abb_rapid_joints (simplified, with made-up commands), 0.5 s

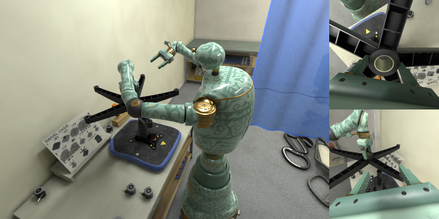R joints 74 60 -37 117 118 -67 -2, 493 -170 1298, 51 78 -37, 86 -43 27, 81. L joints 98 22 -69 77 143 -142 -108, 535 120 1171, 2 -3 -100, 63 78 -1, 81. Torso joints 368. Base. Camera -70 916 1745, 35 -74 -57, -92 -40 -5
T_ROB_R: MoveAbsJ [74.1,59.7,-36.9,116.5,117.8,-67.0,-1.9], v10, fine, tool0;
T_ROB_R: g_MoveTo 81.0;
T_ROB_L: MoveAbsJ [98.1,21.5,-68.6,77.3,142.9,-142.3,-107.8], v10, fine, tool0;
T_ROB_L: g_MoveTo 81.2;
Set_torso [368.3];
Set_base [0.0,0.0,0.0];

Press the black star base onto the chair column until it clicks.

T_ROB_R: MoveAbsJ [74.4,59.7,-36.9,116.8,117.7,-67.1,-1.5], v10, fine, tool0;
T_ROB_L: MoveAbsJ [102.0,12.4,-71.6,72.2,145.0,-142.0,-117.3], v150, fine, tool0;
T_ROB_L: g_MoveTo 71.0;
Set_base [0.1,-0.1,0.0];
